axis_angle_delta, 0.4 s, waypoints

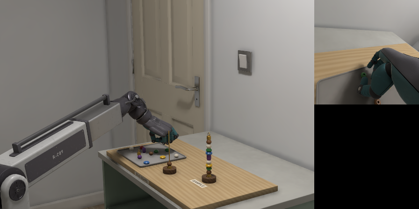R 735 317 57, 25 24 -94, 72 -70 1, 12, tips 17 26 104, 18 69 105, 6 36 87, -9 31 79, -18 32 70. Base. Camera -90 -1268 615, 44 87 -22, 89 -45 -3

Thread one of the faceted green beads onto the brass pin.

position: 0.1 0.2 -1.1; rotation: -0.77 0.20 -0.61 0.1; gripper: 1.2; thumb: -0.1 0.0 0.1; index: 0.0 0.1 0.0; middle: 0.0 0.0 0.0; ring: 0.0 0.0 -0.1; little: 0.0 0.0 0.1
base: 0.0 0.0 0.0
